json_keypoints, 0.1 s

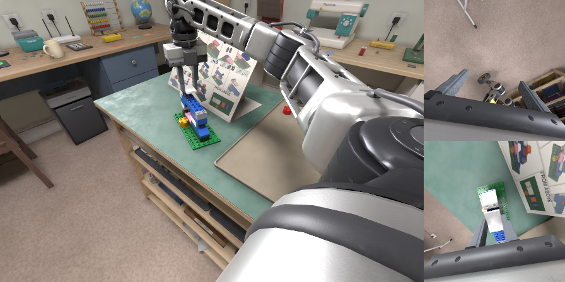R 524 -412 143, 0 0 -100, -37 -93 0, 31. L 300 471 123, 0 0 -100, 72 -69 0, 110. Base. Head -47 42. Camera 97 -61 405, 51 -54 -67, -73 -68 0
{"right": {"points": [523.4, -412.7, 263.2, 533.0, -388.8, 143.3, 514.2, -435.9, 143.1]}, "left": {"points": [300.2, 470.9, 243.2, 347.4, 426.0, 123.2, 253.6, 516.0, 123.1]}, "base": [0.0, 0.0, 0.000], "head": [-0.820, 0.734]}

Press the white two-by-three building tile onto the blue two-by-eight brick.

{"right": {"points": [523.5, -412.9, 263.0, 531.2, -393.6, 143.1, 516.2, -431.4, 142.9]}, "left": {"points": [300.3, 471.0, 243.1, 347.5, 426.0, 123.2, 253.7, 516.1, 123.0]}, "base": [0.1, 0.0, 0.000]}
